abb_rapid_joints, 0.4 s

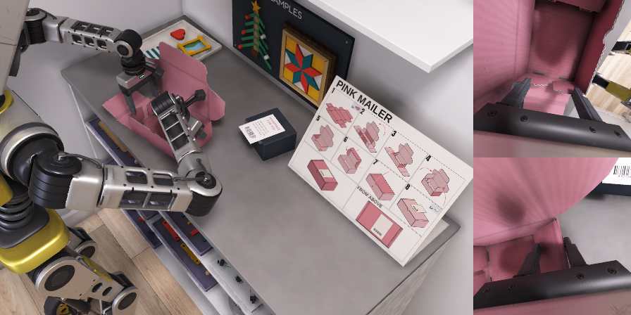R joints 60 32 -77 105 39 -78 67, 496 -87 56, 48 8 -87, 9 -100 -4, 46. L joints 75 32 -84 96 79 -86 -22, 452 101 82, 1 -7 -100, -100 -9 0, 81. Torso joints 458. Base. Camera -92 -868 1090, 45 46 -77, 71 -70 -1
T_ROB_R: MoveAbsJ [59.8,32.5,-77.0,104.9,39.5,-78.1,66.8], vmax, fine, tool0;
T_ROB_R: g_MoveTo 45.6;
T_ROB_L: MoveAbsJ [75.2,32.1,-84.0,95.5,79.0,-85.6,-22.0], vmax, fine, tool0;
T_ROB_L: g_MoveTo 81.4;
Set_torso [458.0];
Set_base [0.0,0.0,0.0];

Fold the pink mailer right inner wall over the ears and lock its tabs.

T_ROB_R: MoveAbsJ [57.0,33.4,-79.3,104.1,31.2,-73.9,67.9], vmax, fine, tool0;
T_ROB_R: g_MoveTo 30.3;
T_ROB_L: MoveAbsJ [73.7,32.0,-85.3,95.1,77.6,-84.2,-22.6], vmax, fine, tool0;
T_ROB_L: g_MoveTo 82.3;
Set_torso [456.6];
